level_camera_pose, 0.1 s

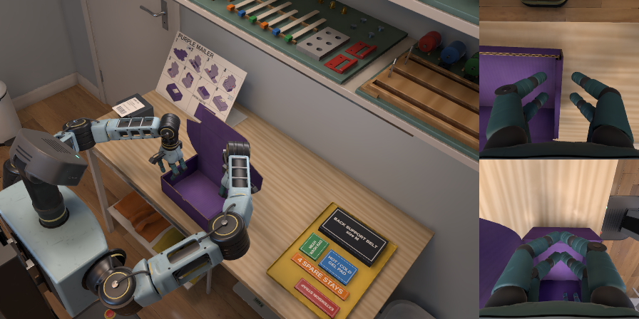R 68 1111 862, 0 100 0, -68 0 -73, 0, tips 18 -5 131, 19 8 131, -19 8 131, -19 -4 131. L -155 1169 1018, 0 100 -1, -73 1 68, 35, tips 19 26 131, 19 -26 131, -19 -26 131, -19 25 131. Base. Camera 2031, 6 73 68, 100 -8 0
R517778466500600500432500427000t500500500i500500500m500500500r500500500 L461792504500600499427501568035t500500500i500500500m500500500r500500500 B500500500

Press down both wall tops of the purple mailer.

Rt500503499i500494498m500495498r500505498 L461783504500600499427501568035m500499500
